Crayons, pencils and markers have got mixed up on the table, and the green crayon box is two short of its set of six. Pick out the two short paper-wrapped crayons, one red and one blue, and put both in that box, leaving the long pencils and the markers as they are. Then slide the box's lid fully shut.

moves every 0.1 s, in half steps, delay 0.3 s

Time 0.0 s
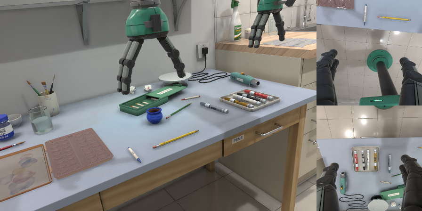C521 R592530470500600500415500448126t500425646i512574647m488574647e623436420 L495533387500600500585500552126t500575645i512426647m488426647e526435340

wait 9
R499502502500502500500
R489508507502508501500t500506500i500494500m500494500
R478516515502518501500t500512500i500489500m500489500
R460526526503536502500t500511500i500489500m500489500
R449534533505552503500t500509499i500490499m500490499
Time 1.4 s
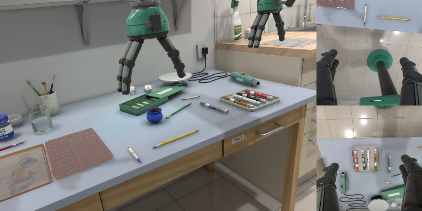C521 R592531470500600500414500449126t500425646i512573647m488573647e623436421 L495532387500600500585500552126t500575645i512426647m488426647e526435340

R444536537509564505500t500507500i500489500m500489500
R445536540510570506500t500506500i500489500m500489500
R447536537509574508500t500506500i500488500m500488500
R451536534508574509500t500506500i500489498m500489498
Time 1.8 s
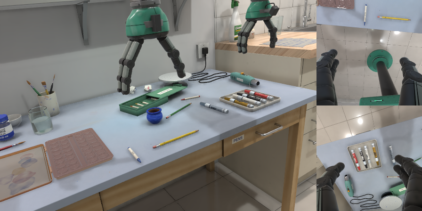C521 R584536476499600502403500475103t500439646i512559647m488559647e616440424 L495532387500600500585500552126t500575645i512426647m488426647e526435340

R453532531508574509500t500507499i500489493m500489493
R453532531509574512500t500508499i500488487m500488487
R455532530509576512500t500509498i500488486m500488486
R458532529508576514500t500509495i500489491m500489491
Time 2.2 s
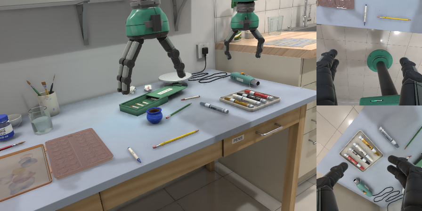C521 R573543483498600509403495526082t500446646i512545646m488545646e606446428 L495532387500600500585500552126t500575645i512426647m488426647e526435340

R458530529507574516500t500509492i500489496m500489496
R458528529508574518500t500510488i500490499m500490499
R458528529508576518500t500511489i500494499m500494499
R459532527506574517500t500509492i500494499m500494499
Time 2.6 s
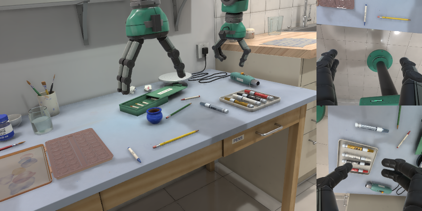C521 R564550489496599515430487570055t500458642i512530632m488530632e598453430 L495532387500600500585500552126t500575645i512426647m488426647e526435340

R459532527505574519500t500507497
R458532529506574522500t500506499
R458532529508574523500t500505500i500498500m500498500
R458536529507572525500t500507500
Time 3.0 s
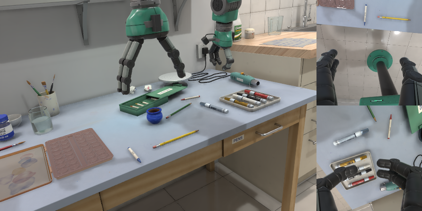C521 R555556495495598521477478595034t500470629i512521631m488521631e591459432 L495532387500600500585500552126t500575645i512426647m488426647e526435340

R454538529504572525500
R454538532504572525500t500501500i500499500m500499500
R453542533506570526500t500504497i500495498m500495498
R452548532505570528500t500500499i500499500m500499500
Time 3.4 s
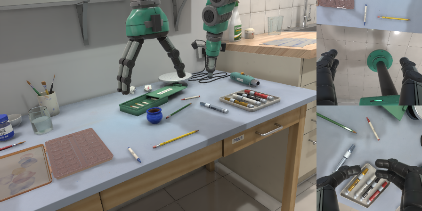C521 R547563501493596528530476592024t500477629i512519630m488519630e585467435 L495532387500600500585500552126t500575645i512426647m488426647e526435340

R451548534505564528500t500504499i500497499m500497499
R453550533504556525500t500500502i500503501m500503501
R465546526503542518500
R473530519504528514500
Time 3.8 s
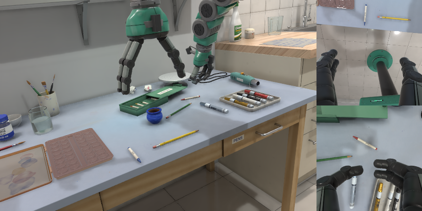C521 R537572508491594534574484565019t500480628i512516630m488516630e579479438 L495532387500600500585500552126t500575645i512426647m488426647e526435340

R488518509502514508500
hold
hold
R500500500
